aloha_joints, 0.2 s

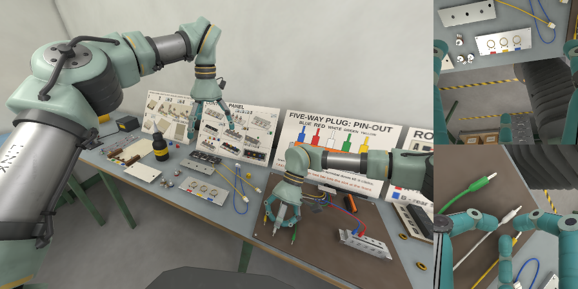R joints 98 38 -115 95 -80 91 105, 415 -167 17, -46 25 -85, 2 96 27, 21, tips 0 -19 132, 16 9 133, -16 9 133. L joints 122 9 -107 54 -101 124 -90, 577 81 295, 0 0 -100, 0 -100 0, 142, tips 0 82 147, 71 -41 147, -71 -41 147. Torso joints 269. Base. Camera 116 7 517, 84 8 -54, 9 -100 0
[2.132, 0.162, -1.875, 0.947, -1.762, 2.158, -1.576, 1.00, 0.000, 0.082, 0.147, 0.071, -0.041, 0.147, -0.071, -0.041, 0.147, 1.708, 0.665, -2.002, 1.655, -1.399, 1.595, 1.833, 0.15, 0.000, -0.019, 0.132, 0.016, 0.009, 0.133, -0.016, 0.009, 0.133, 0.269, 0.000, 0.000, 0.000]

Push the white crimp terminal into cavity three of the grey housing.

[2.131, 0.162, -1.875, 0.946, -1.762, 2.159, -1.576, 1.00, 0.000, 0.082, 0.147, 0.071, -0.041, 0.147, -0.071, -0.041, 0.147, 1.688, 0.661, -2.004, 1.653, -1.405, 1.575, 1.852, 0.15, 0.000, -0.019, 0.132, 0.016, 0.009, 0.133, -0.016, 0.009, 0.133, 0.269, 0.000, 0.000, 0.000]
